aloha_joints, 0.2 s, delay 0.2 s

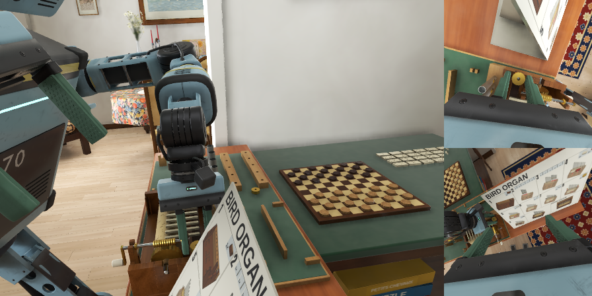R joints 131 73 -65 134 -83 95 -118, 402 -294 365, 49 11 -87, 3 -99 -11, 110. L joints 123 4 -107 90 -85 58 10, 471 -102 115, 7 -27 -96, -97 -26 0, 31. Torso joints 412. Base. Camera 561 -511 453, -8 93 -36, 100 7 -5
[2.152, 0.063, -1.869, 1.565, -1.490, 1.007, 0.178, 0.29, 2.281, 1.282, -1.137, 2.342, -1.441, 1.662, -2.052, 1.00, 0.412, 0.000, 0.000, 0.000]

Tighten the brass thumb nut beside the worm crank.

[2.239, -0.022, -1.942, 1.619, -1.629, 1.046, 1.061, 0.29, 2.284, 1.281, -1.135, 2.341, -1.439, 1.664, -2.052, 1.00, 0.412, 0.000, 0.000, 0.000]
